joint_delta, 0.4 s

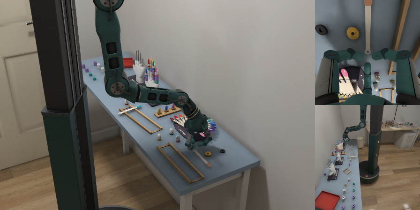R joints -18 -4 81 -16 -39 -156, 397 84 805, 0 0 -100, -100 -5 0, 22, tips 0 -19 136, 17 10 136, -17 10 136. Torso joints 837. Base. Camera 444 -1397 1870, -12 85 -50, 99 13 -1

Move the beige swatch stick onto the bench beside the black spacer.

R502495523507482492499t500500500i500500500m500500500 T493 B500500500
